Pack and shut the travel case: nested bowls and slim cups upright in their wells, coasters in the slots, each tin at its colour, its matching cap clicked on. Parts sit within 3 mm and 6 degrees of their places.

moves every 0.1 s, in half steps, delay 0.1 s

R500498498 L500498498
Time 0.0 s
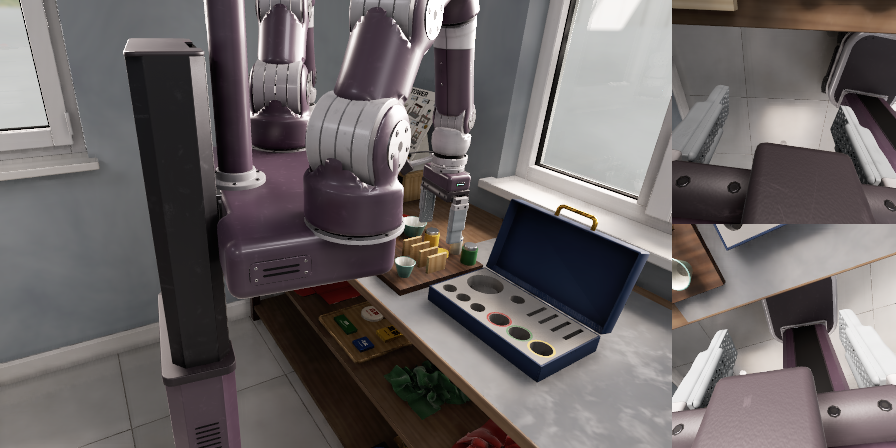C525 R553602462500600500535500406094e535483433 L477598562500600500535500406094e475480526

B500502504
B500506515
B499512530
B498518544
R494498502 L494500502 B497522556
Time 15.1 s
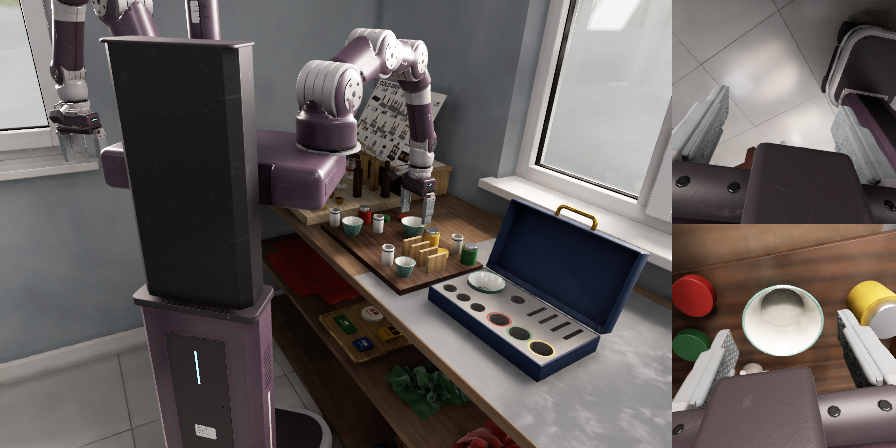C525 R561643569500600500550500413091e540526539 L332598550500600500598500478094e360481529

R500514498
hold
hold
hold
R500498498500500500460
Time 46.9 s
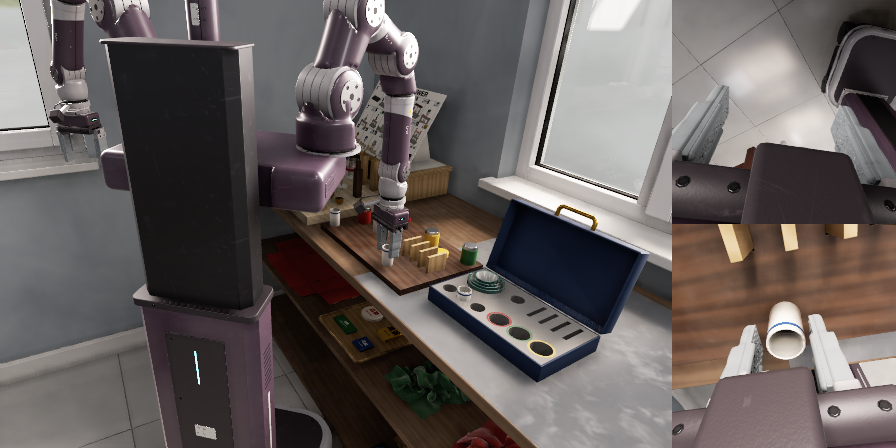C525 R536647521500600500548500412032e529520514 L332598550500600500598500478094e359480530

R502498500500500500490
R500494500500500500490
R500474498502500500490e508472508 Le502500500
R506450492e514448504 Le504500500
R524434479e522434487 Le504500500
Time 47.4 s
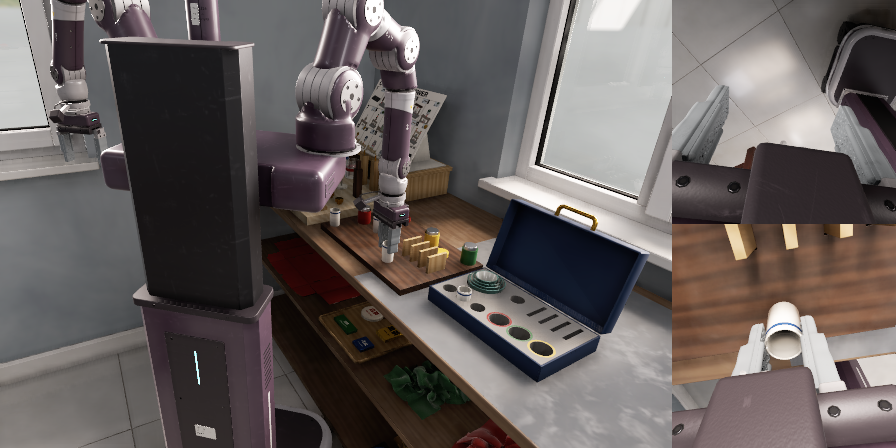C525 R536643521501600501548501412030e529517514 L332598550500600500598500478094e359480530

R547430465e535432469 Le504500500
R569446452498502502500e537452445
R585466442498504500500e530476427
R593482440500504500500e532494427
R593492436
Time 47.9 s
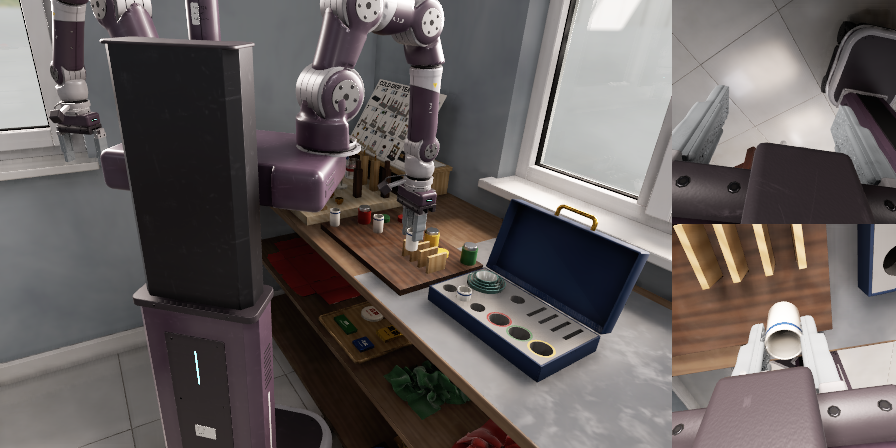C525 R552629510501600501547501412030e538503504 L332598550500600500598500478094e360480529

R594498434498502500500
R594498434498504498500
R593498436
R591498436498502498500
R592500434498502498500
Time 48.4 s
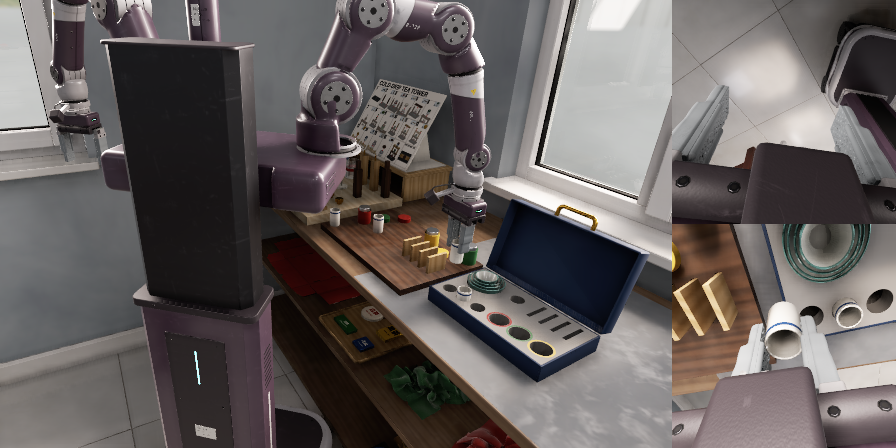C525 R576629494501600502545501411030e550506489 L332598550500600500598500478094e360481529

R592500434498504498500
R589504438
R583510442
R569518452498502500500
R555526463
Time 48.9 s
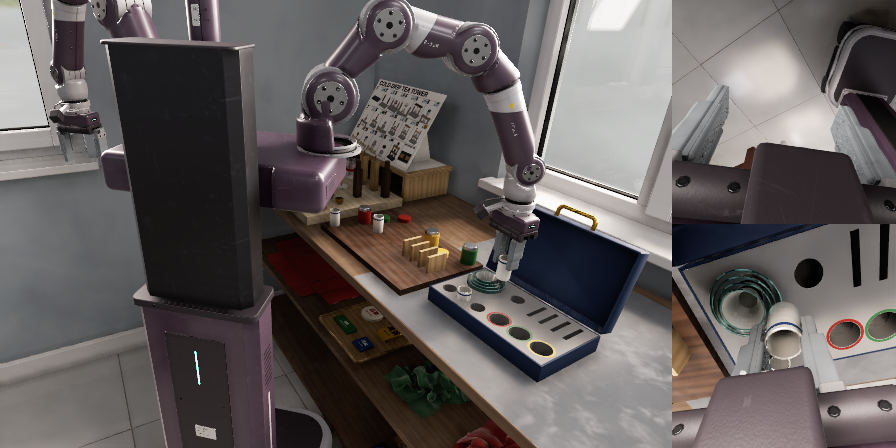C525 R599631478501600501543501410030e560513477 L332598550500600500598500478094e360481529

R535536477
R518542488
R506528494
R500508498500500498500
hold
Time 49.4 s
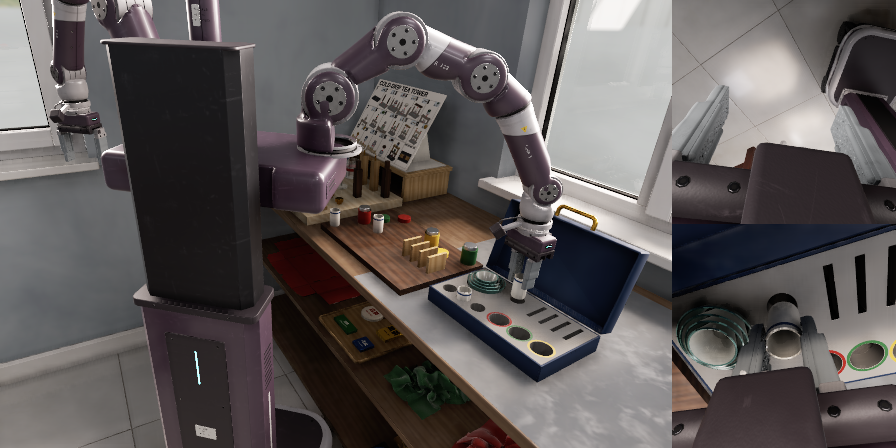C525 R606639474501600501542500409030e565525474 L332598550500600500598500478094e360481529

hold
hold
R500500500
hold
R502502502
R502506502
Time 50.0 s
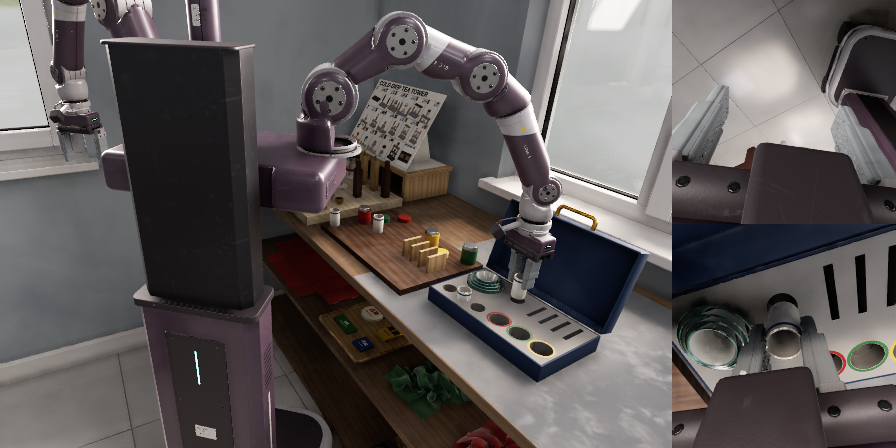C525 R606639474501600501542500409030e565525474 L332598550500600500598500478094e360481529

R502508502
R502510500
R500512500
R498514500
R500512500
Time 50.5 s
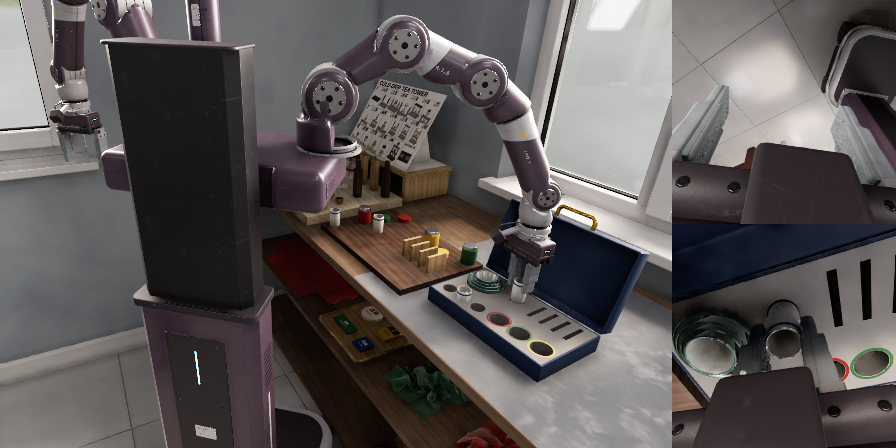C525 R606642474501600501542500409030e565527474 L332598550500600500598500478094e360481529

R500508500
R498504500
hold
hold
hold
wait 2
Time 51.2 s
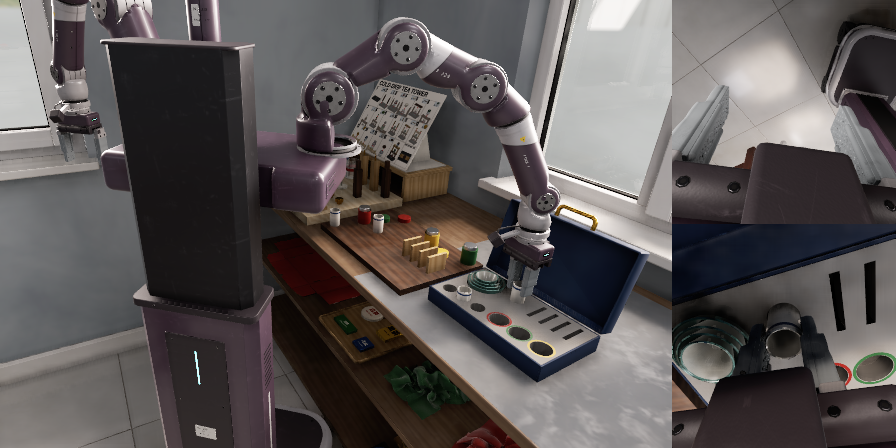C525 R606644474501600501542500409030e566529474 L332598550500600500598500478094e360481529

hold
R498498502
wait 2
R500508500 Le492496506
R500520500
R500524500
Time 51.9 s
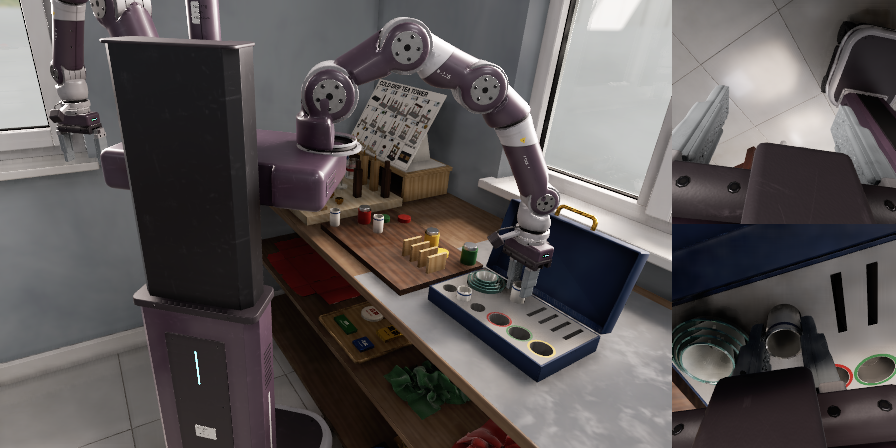C525 R606645474501600501542500409030e566530474 L332598550500600500598500478094e360480529

R498522500
R500510500500500500500
R500502500500500500511
hold
hold
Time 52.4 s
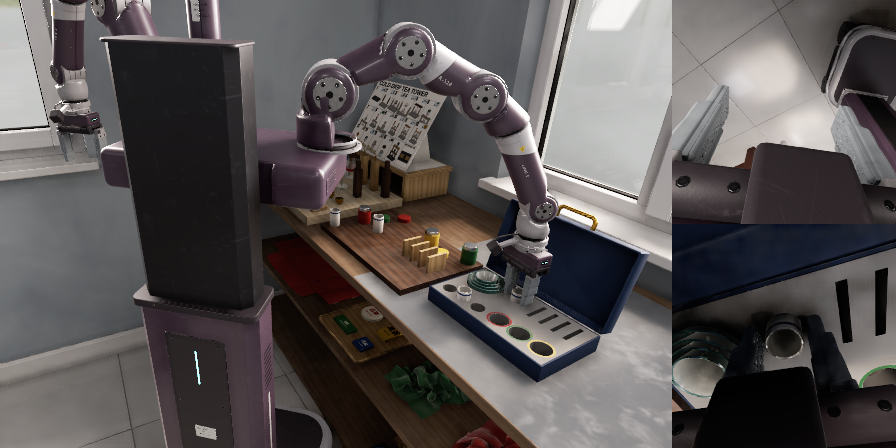C525 R606649474501600501542500409041e566534475 L332598550500600500598500478094e359480530

hold
R498494500
R498472500
R494448506
R477436529
R457440555
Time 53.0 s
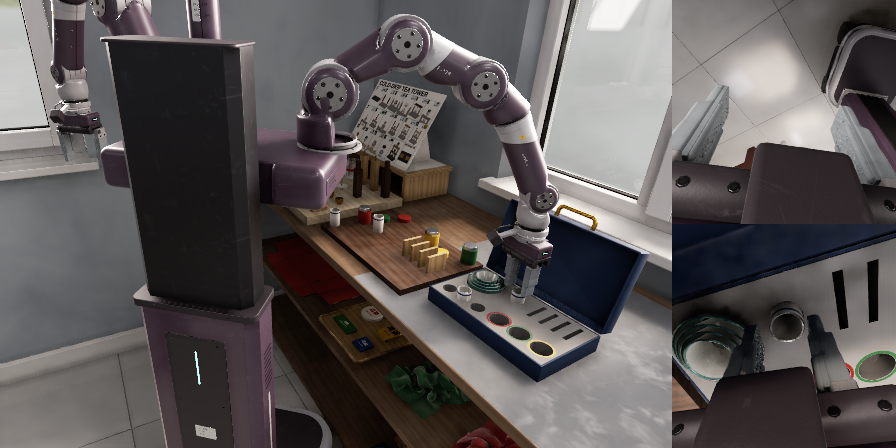C525 R605642475501600501542500409041e566528475 L332598550500600500598500478094e359480530

R442458575
R434478587
R430492590
R430498590502502502500
R432500590
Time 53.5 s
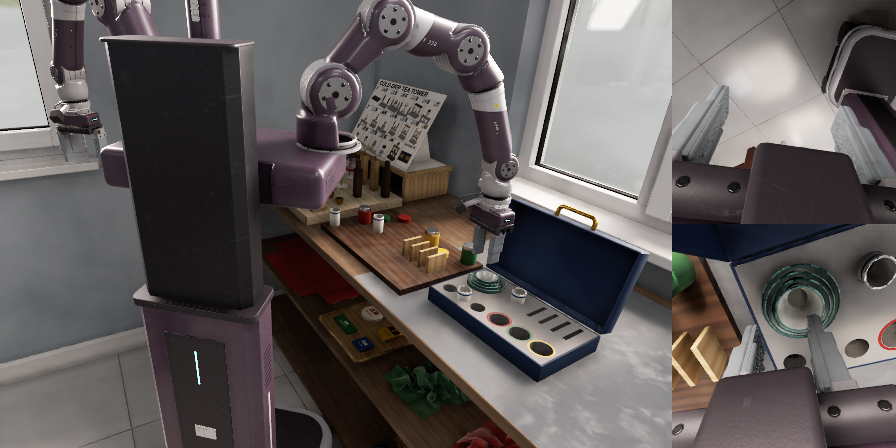C525 R589634497501600500542499409041e558514488 L332598550500600500598500478094e359480530

R430500590
R430500590
R430500590
R430500592502502502500
R430500592
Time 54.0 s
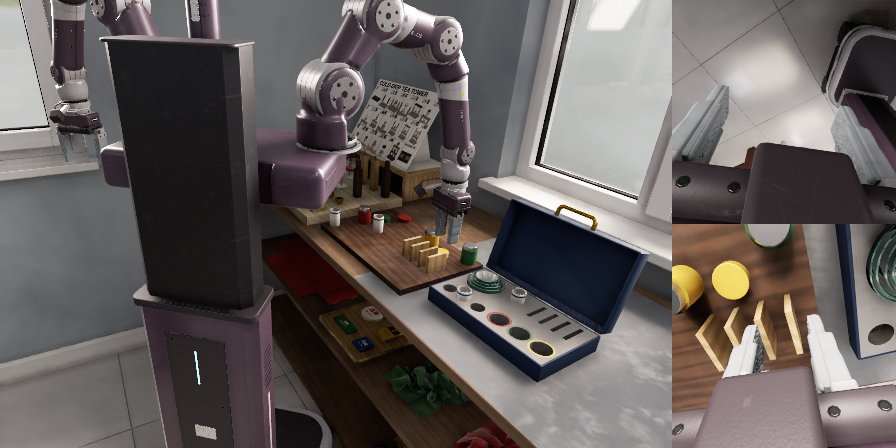C525 R571634521501600500541500409041e549512506 L332598550500600500598500478094e359480530

R432498590
R432498590502500502503
R432498590
R432500590
R430500590502502500500
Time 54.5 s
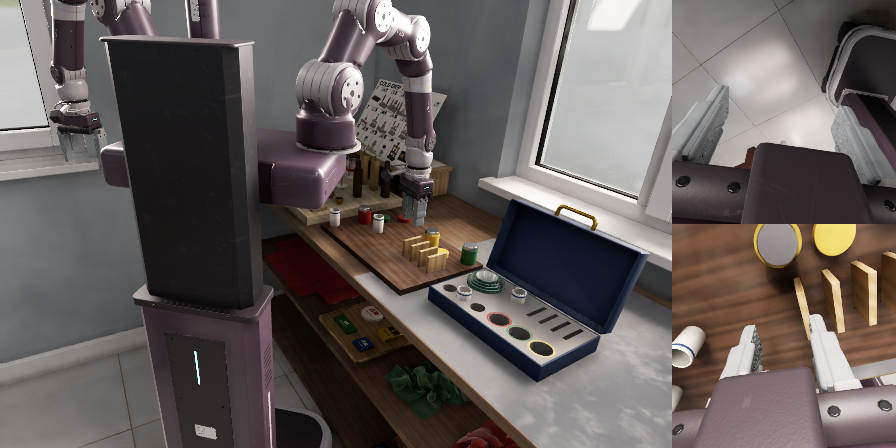C525 R553634546501600500540500408044e536512522 L332598550500600500598500478094e359480530

R432500590
R436502581
R444504573
R459510557
R471516537
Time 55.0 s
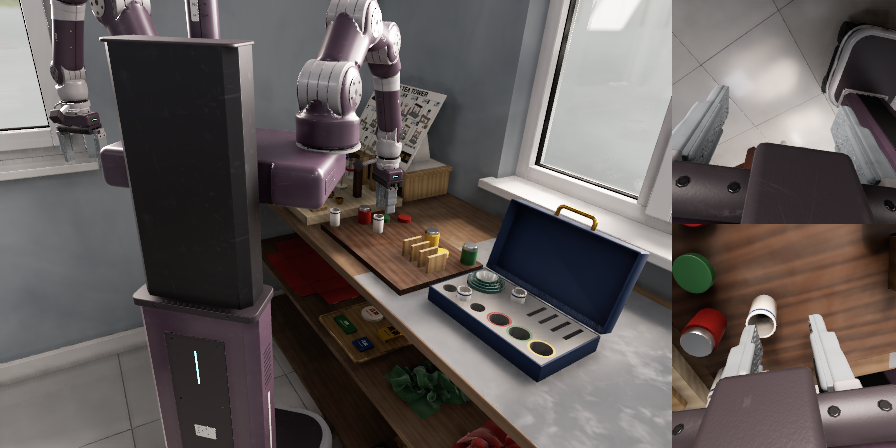C525 R536635568501600500539499408044e523516535 L331598550500600500598500478094e359480530

R486512520
hold
hold
hold
hold
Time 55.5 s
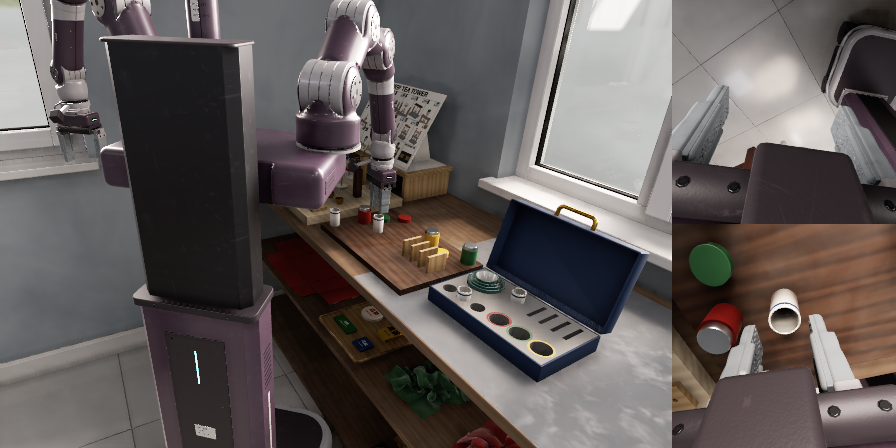C525 R533637571501600501540500408044e520519538 L331598550500600500598500478094e359480529

hold
R502500496
hold
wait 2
R502518500
R502536500
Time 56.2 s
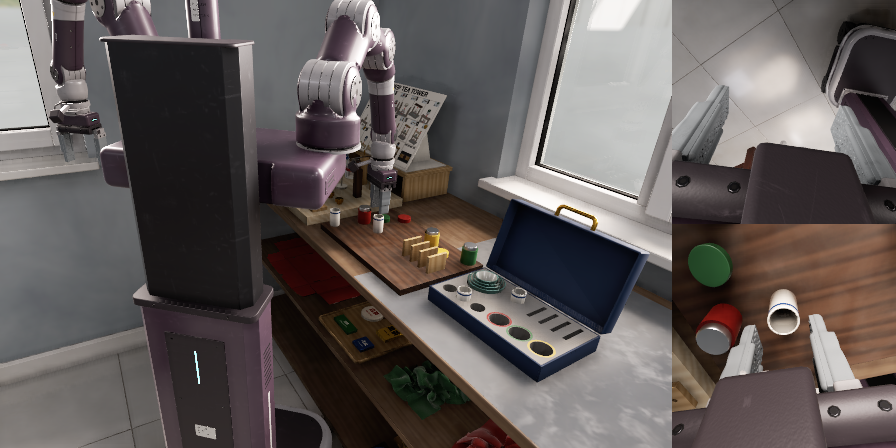C525 R534637571501600501540500408044e520519538 L332598550500600500598500478094e359480529

R502542500
R502538498
R500522498
R500506498
hold
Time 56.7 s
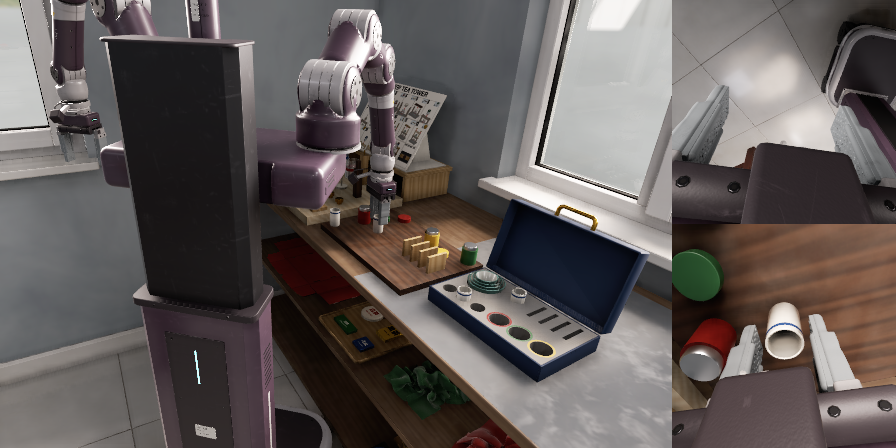C525 R534647571500600500540500408044e521528540 L332598550500600500598500478094e359480529

hold
R502498498500500500460
R502500498500500500460
R502500498500500500460
hold
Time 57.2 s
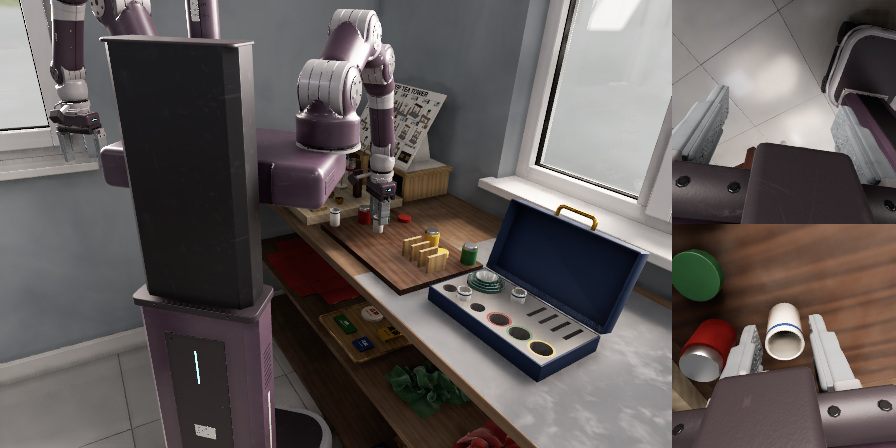C525 R534647571501600500540500408044e521528540 L332598550500600500598500478094e359480529

R500498498
hold
R500498498500500502470
hold
R502494498
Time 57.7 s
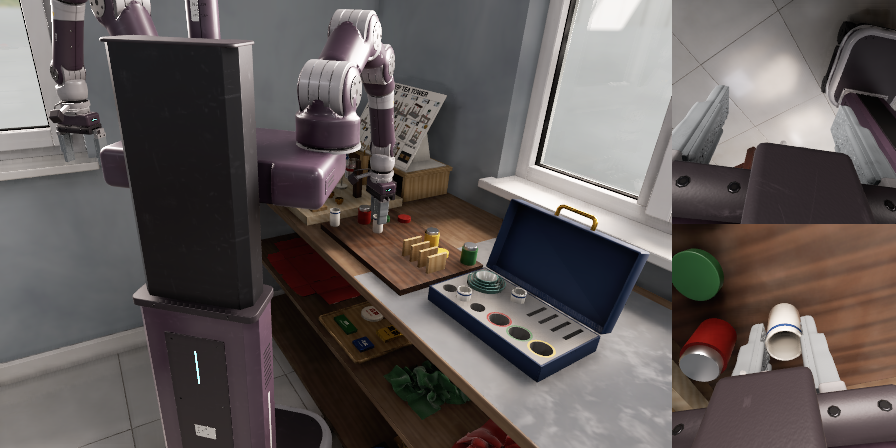C525 R534647571500600500539500408030e521528540 L331598550500600500598500478094e359480529

R502472498
R504446494
R512422480
R523410467500502500500
R539420447500510500500
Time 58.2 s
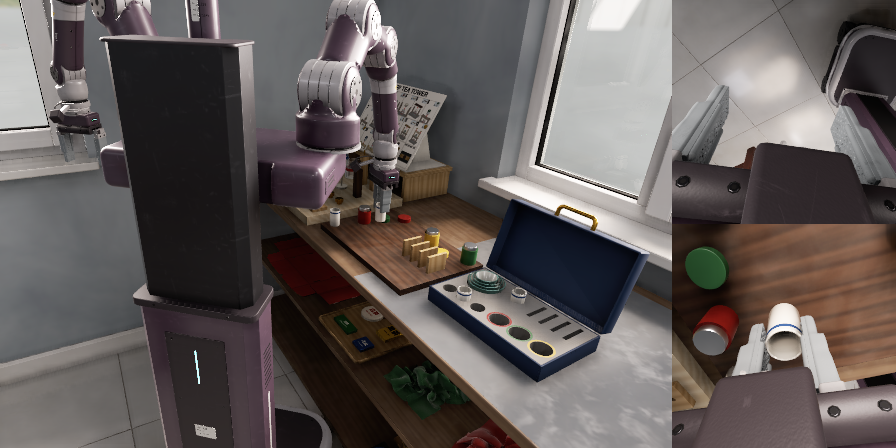C525 R536634569500600501539501408030e522518537 L331598550500600500598500478094e359480529

R554442429498518500500
R566468417498524500500
R572486414498526500500
R572496410498526500500
R570498410498524500500e543496445 Le498500500
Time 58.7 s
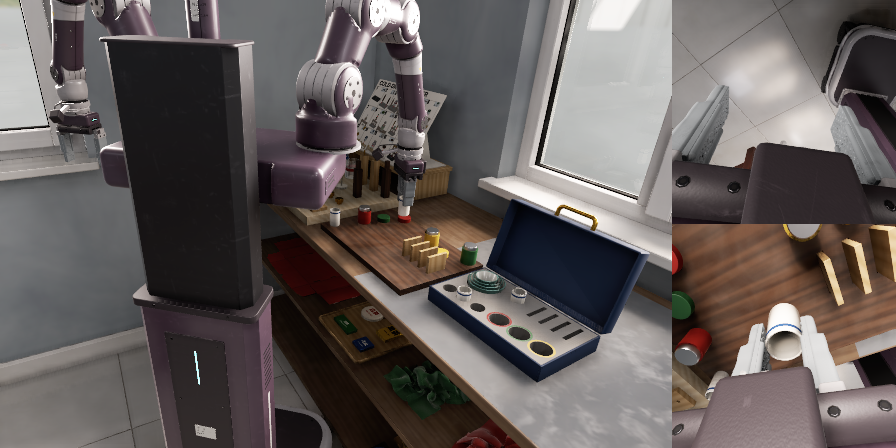C525 R551623550500600502522501402030e530504524 L332598550500600500598500478094e359480530

R570498410498524500500
R570500410498526498500
R568500408498526498500
R564500405498526498500
R560500401498526498500
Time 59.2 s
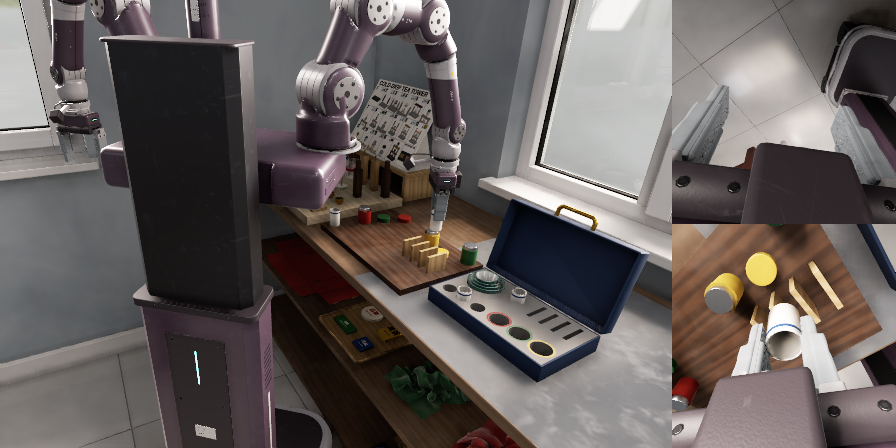C525 R569623526500600501499501400030e542503509 L332598550500600500598500478094e359480530

R554500397498526500500
R544498395498524500500
R536500393498524498500
R525500389498526498500
R513500386498526500500
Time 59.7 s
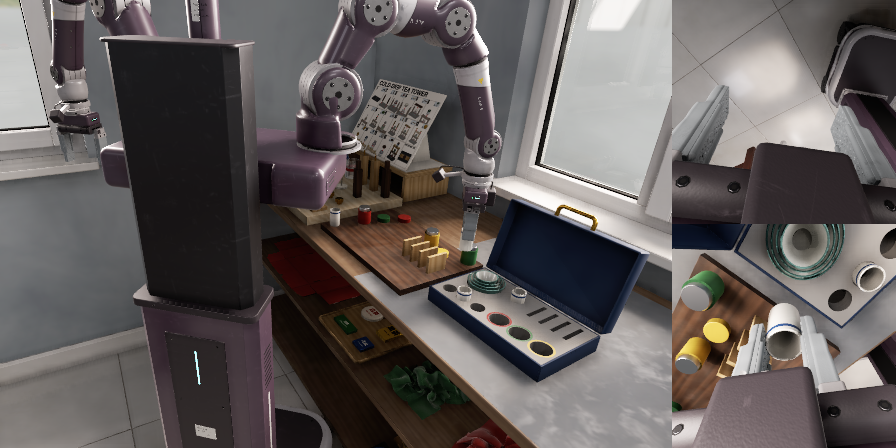C525 R582623499501600501475502403030e551503492 L332598550500600500598500478094e359480530

R503500386498526500500
R497502388498526500500
R492514400498524500500
R492528418498520500500
R497546446498512500500
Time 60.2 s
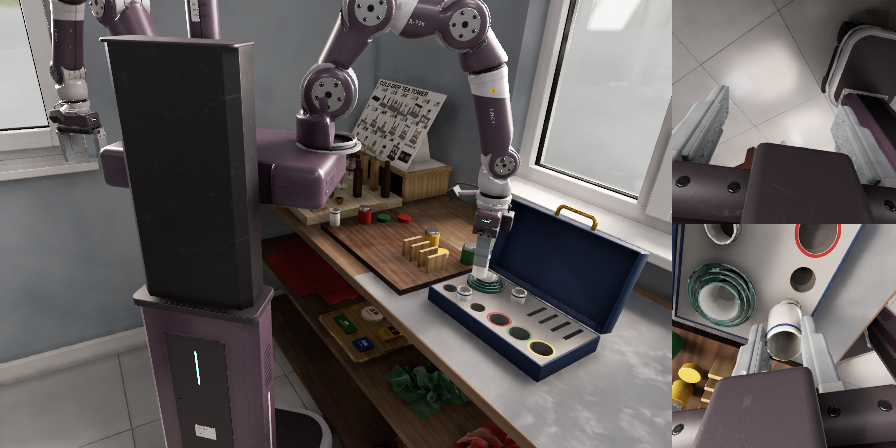C525 R581625470501600501454502411030e553503473 L332598550500600500598500478094e359480530

R501558474
R500560492498502500500
R500552498
R498530500
hold
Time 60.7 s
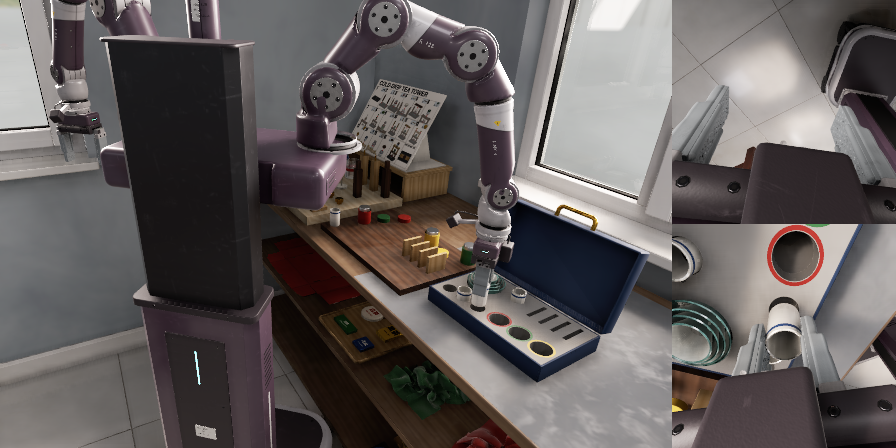C525 R581640465500600500451500413030e557515468 L332598550500600500598500478094e359480530

hold
hold
hold
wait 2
R500500502
hold
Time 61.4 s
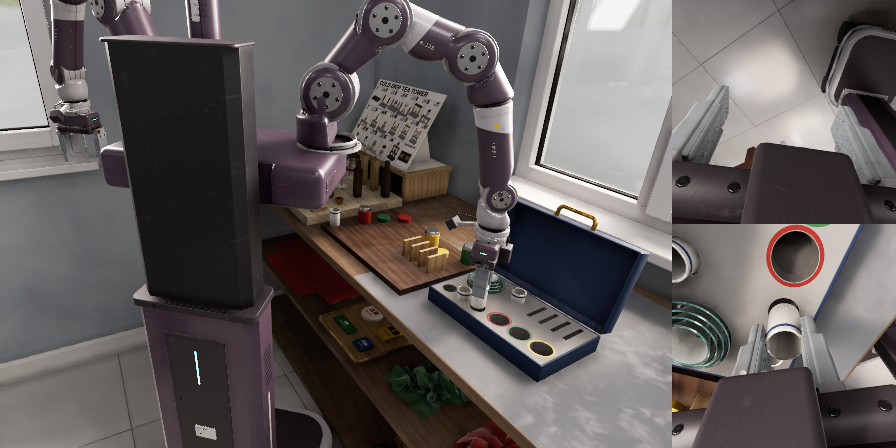C525 R581640465501600500451501413030e557516468 L332598550500600500598500478094e359480530

hold
hold
R500502498
R500506496
R500508498
R500512500
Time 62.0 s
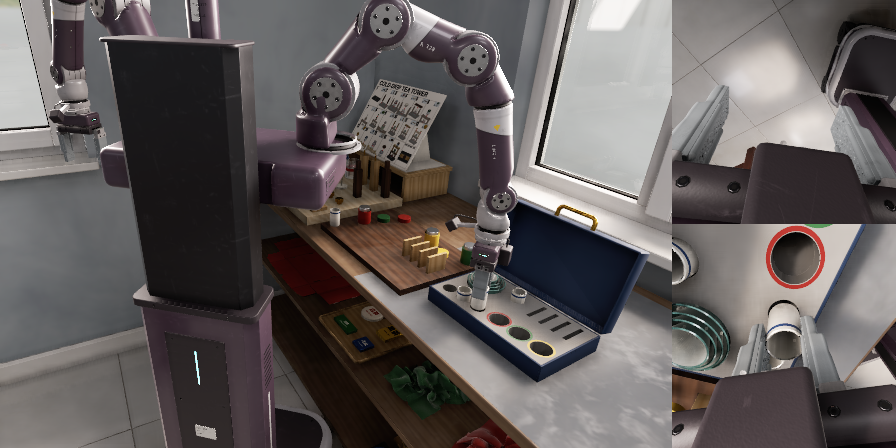C525 R581641465501600500451501413030e558517468 L332598550500600500598500478094e359480530

R500514500
R500512500
R500506500
hold
hold
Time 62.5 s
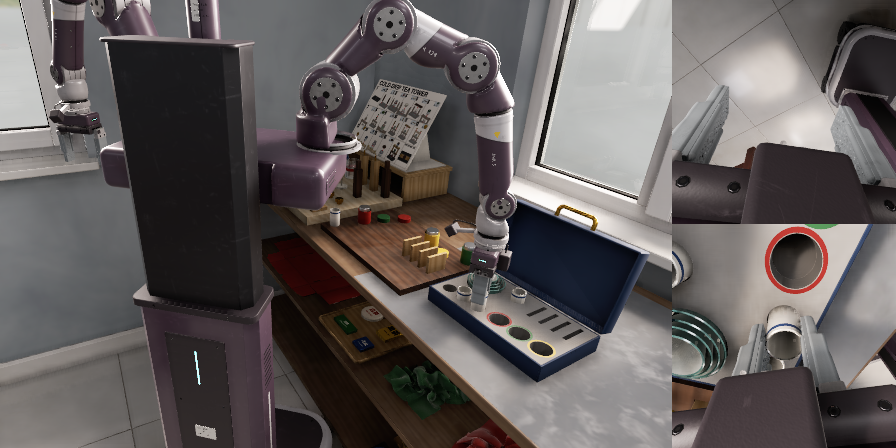C525 R581644465501600500451501413030e559520468 L332598550500600500598500478094e359480530

R500510500
R500520500
R500524500
R502520500
R500512500
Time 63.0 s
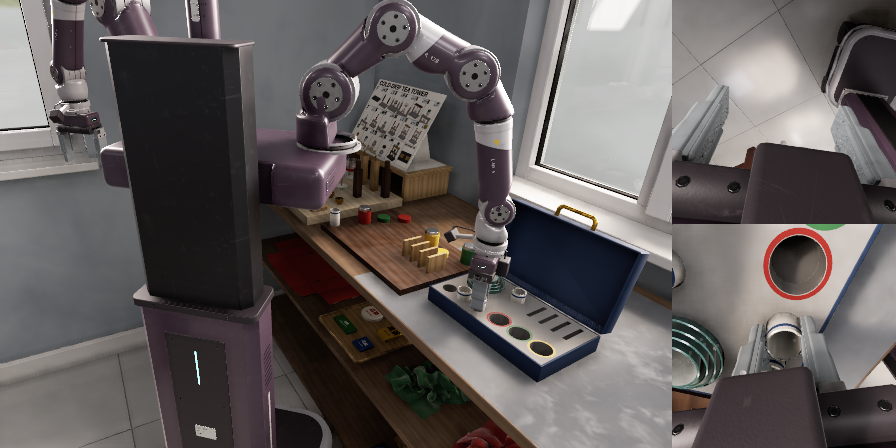C525 R581648465501600500451500413030e559523468 L332598550500600500598500478094e359480530

R500502500500500500511
hold
hold
hold
R500496500
R500472500
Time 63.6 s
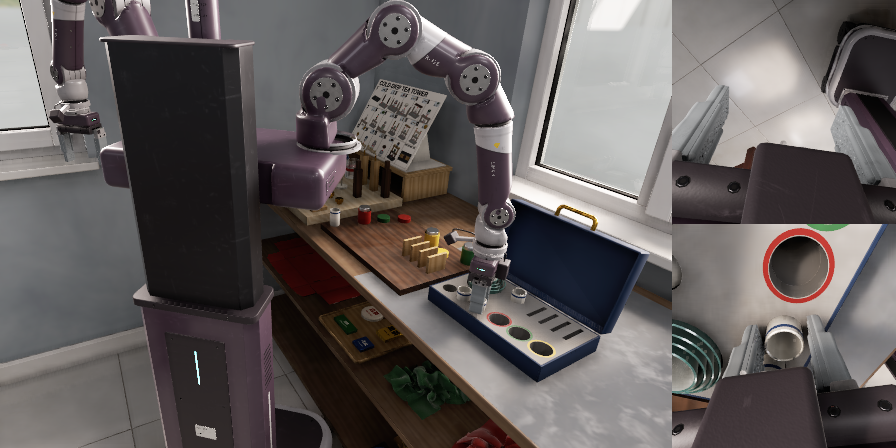C525 R581649465501600500451500413041e560525468 L332598550500600500598500478094e359480530

R498446508
R493436540
R486442574
R484462598
R483482610500498500500
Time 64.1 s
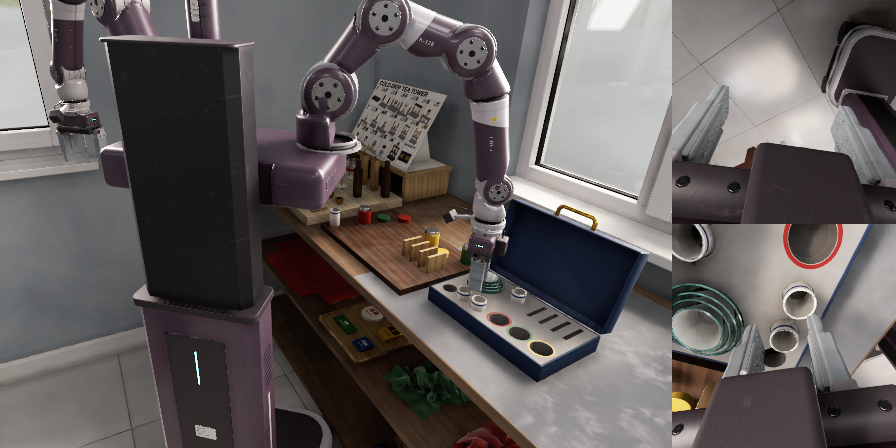C525 R580637473501600500450501413041e557513474 L332598549500600500598500478094e359480530

R479494614e480496580 Le498500500
R475498613e476500577
R467498611
R459498609
R452498605502498502500
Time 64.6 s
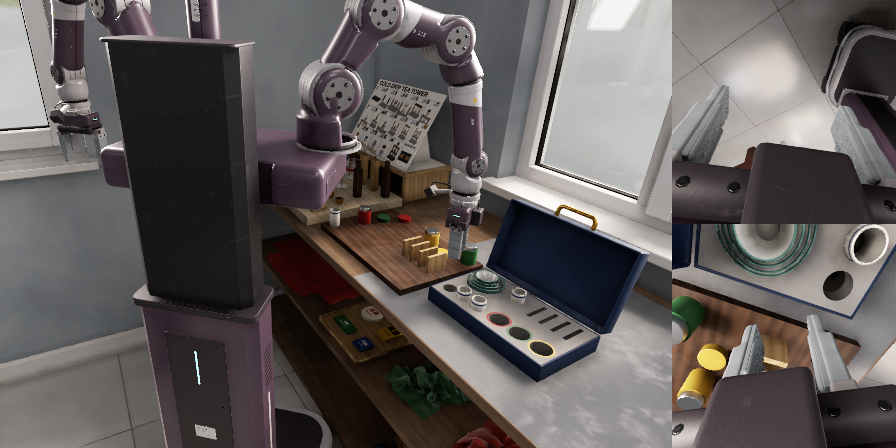C525 R574634503501600499451500413041e551511495 L332598550500600500598500478094e359480530

R446500603
R440500599
R434500597
R428498590
R424498588
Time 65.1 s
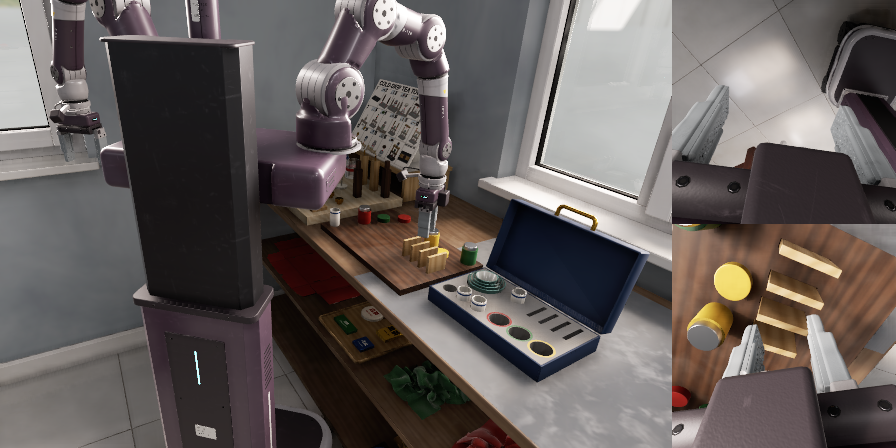C525 R559635530501600499452500412041e541511515 L332598550500600500598500478094e359480530

R420500584502498502500
R416500580502498502503
R416498578504498500500
R412498574
R408498570
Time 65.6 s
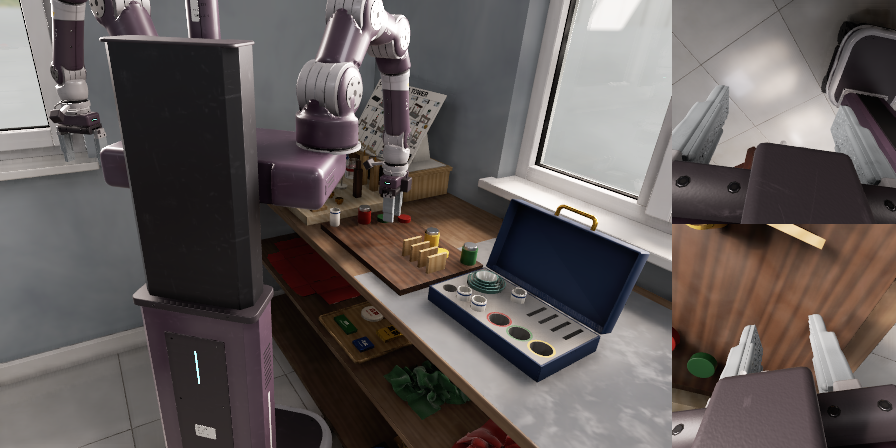C525 R538634553501600500453500412044e525512529 L332598550500600500598500478094e359480530

R408498570
R406500568
R406500566502498504500
R415502560
R425504552
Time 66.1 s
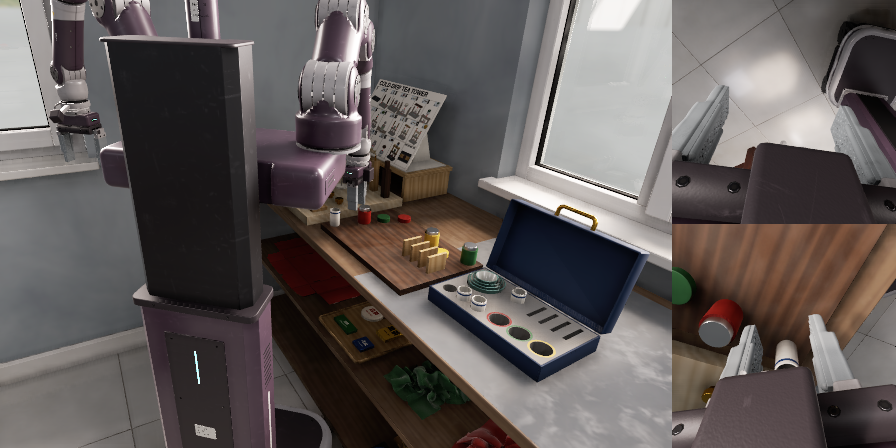C525 R514635571501600500453500412044e507515539 L331598550500600500598500478094e359480530

R441512541
R459516527
R480512514
hold
hold
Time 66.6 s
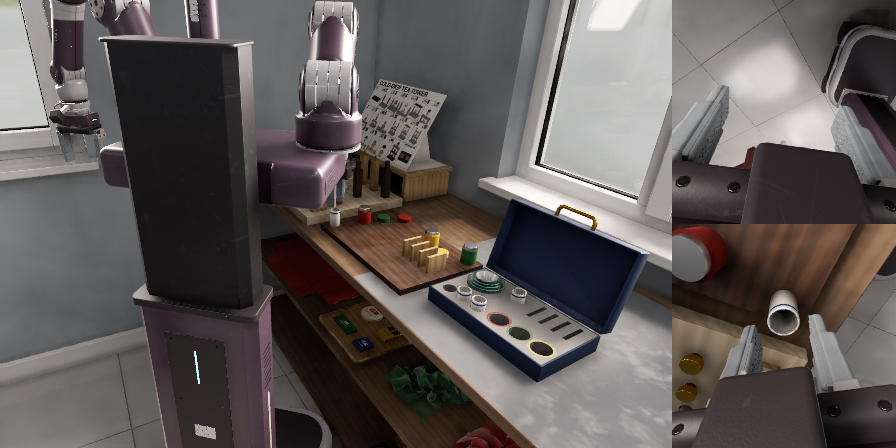C525 R500638581500600500453500411044e499521543 L331598550500600500598500478094e359480530

R500498498
hold
hold
R502518498
R502536498
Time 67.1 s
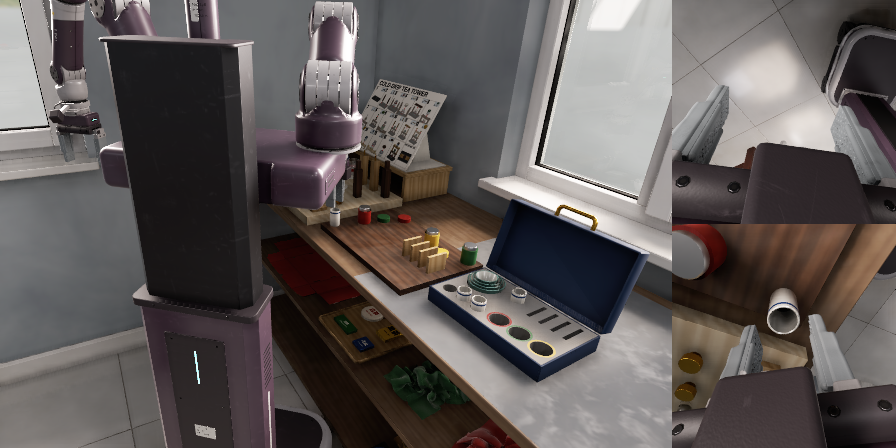C525 R500638582500600501454500411044e499521543 L331598550500600500598500478094e359480530

R502542500
R502538500
R502522498
hold
hold
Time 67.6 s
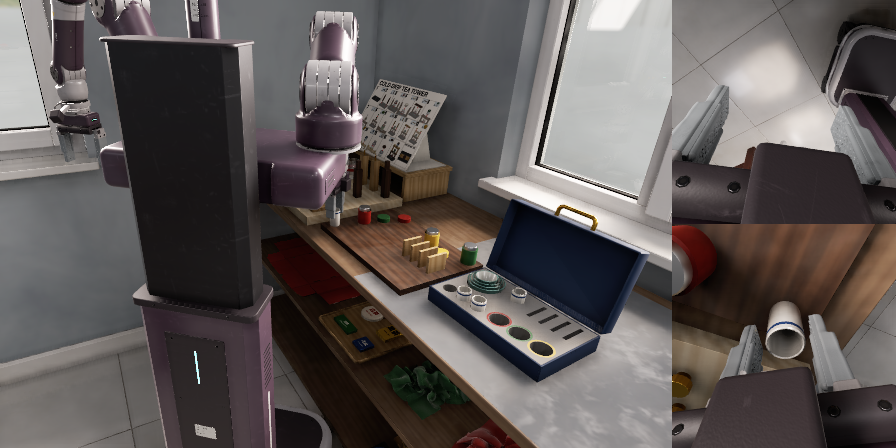C525 R500647582500600500454500411044e499529545 L331598550500600500598500478094e359480530

hold
hold
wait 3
R500498496500500500460
R500498496500500500460
R502498498500500500460
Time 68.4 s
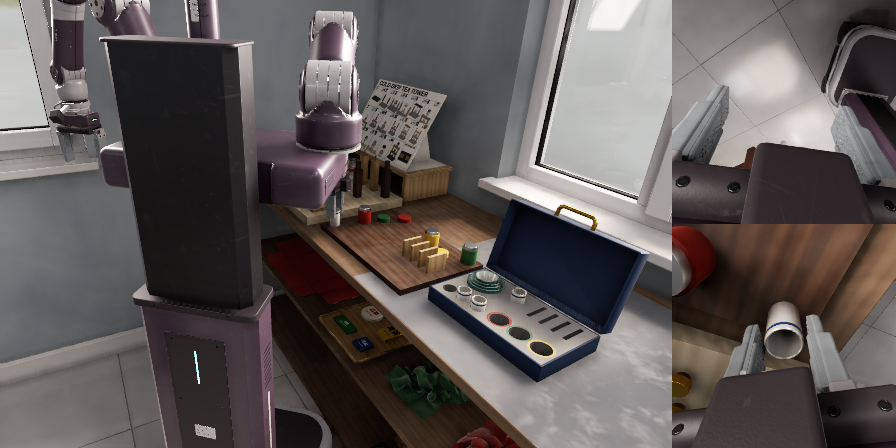C525 R500647581500600500454500411031e499529545 L331598550500600500598500478094e359480530

hold
R504484496
R506460490
R519446472
R537448445
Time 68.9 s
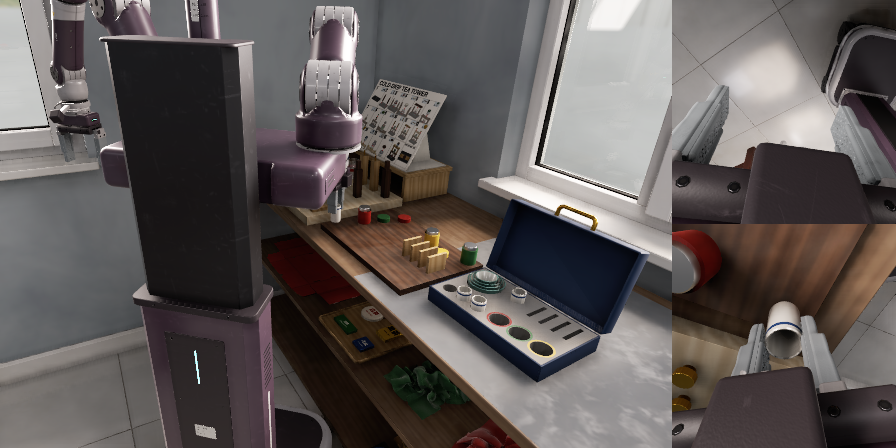C525 R501642580500600501454501411031e499525544 L331598550500600500598500478094e359480530

R554462423
R564480411
R566492407
R566498407
R566500407498502498500
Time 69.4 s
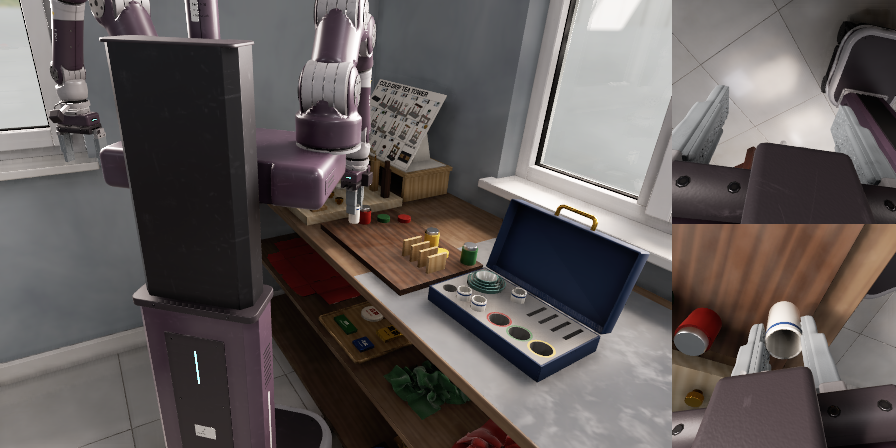C525 R516635559500600501454501411031e509512535 L332598550500600500598500478094e359480530

R566500407e553490457
R566500407e555492451
R566500405500502500500e555494447
R566500407e555496441
R566500407e553500437
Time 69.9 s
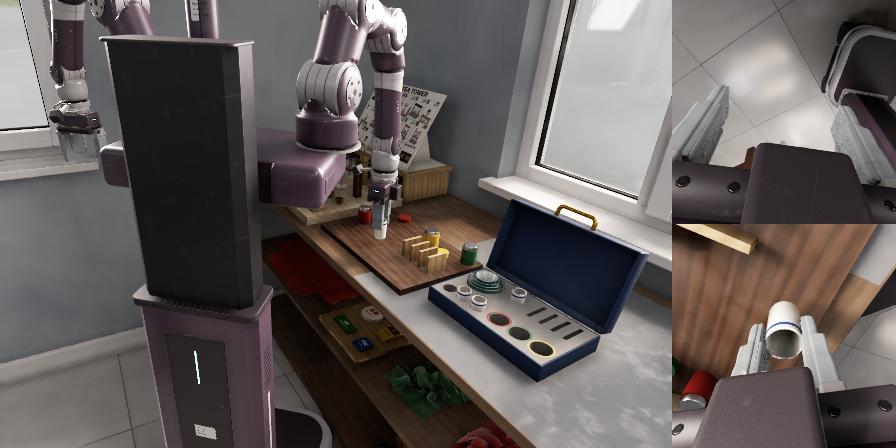C525 R533635535500600501452501412031e524509523 L332598550500600500598500478094e359480530

R568500408e548502427 Le500500500
R568500406498502500500e544502425
R566500405e546502429
R566500405e544502429 Le500500500
R568500406498502498500
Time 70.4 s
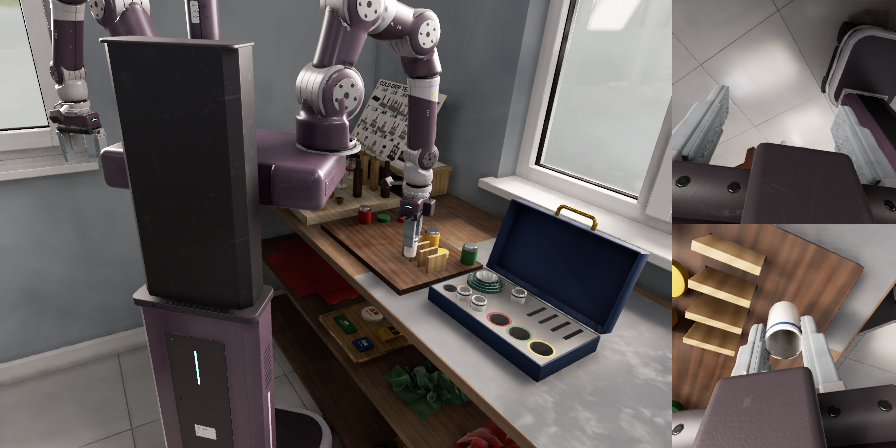C525 R551635511500600501452501412031e537509504 L332598550500600500598500478094e359480530

R568500406
R562502411
R554504423
R541512439
R529522459
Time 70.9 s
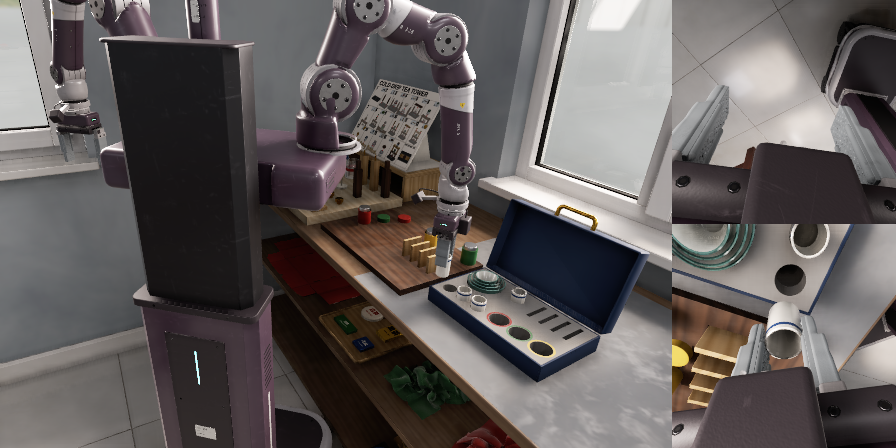C525 R566636489500600501451501413031e547510486 L332598550500600500598500478094e359480530

R519522476
R508512490
hold
hold
hold
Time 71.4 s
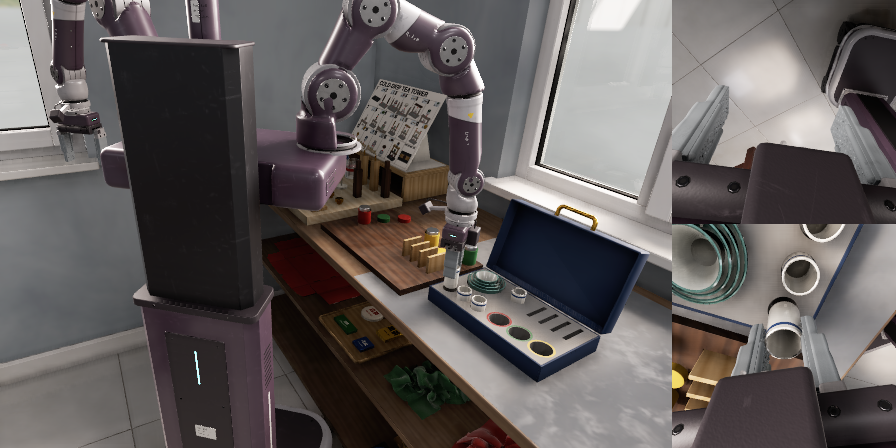C525 R569639485501600500451501413031e550514482 L332598550500600500598500478094e359480530

hold
hold
R502500500
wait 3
R500504500
R500510500
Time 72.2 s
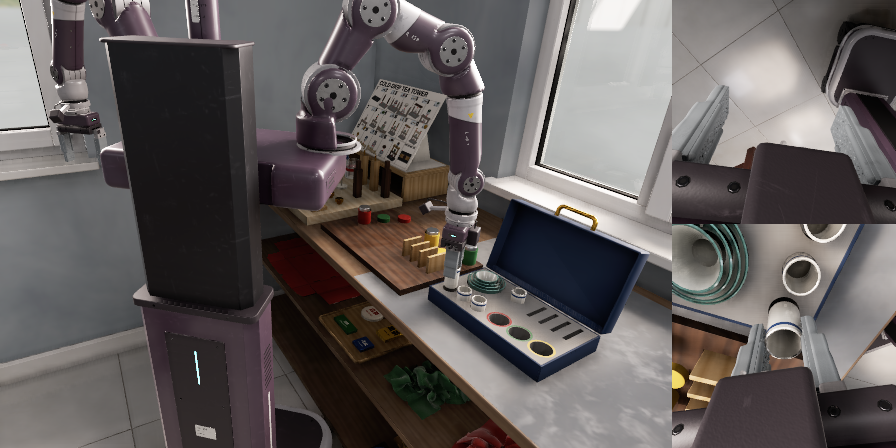C525 R570639485501600500451501413031e550514482 L332598550500600500598500478094e359480530

R500512500
R500512500
R500512500
R500512500
hold
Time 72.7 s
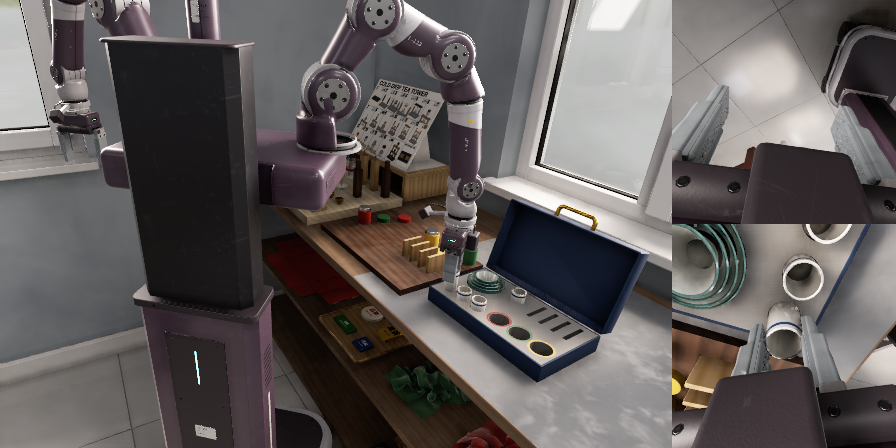C525 R569643485501600500451501413031e551518482 L332598550500600500598500478094e359480530

hold
hold
hold
R500510500
R500522500
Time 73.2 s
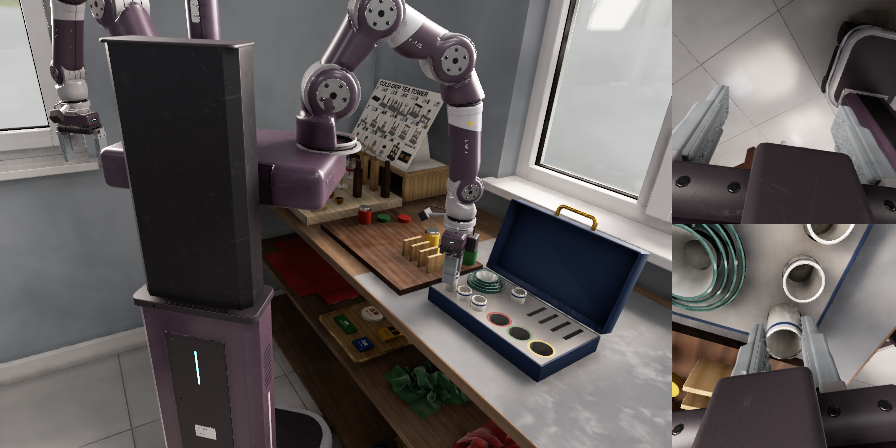C525 R569644485501600500451501413031e551518482 L332598550500600500598500478094e359480530

R502524500
R502520500
R500512498
R500504500500502500510
hold
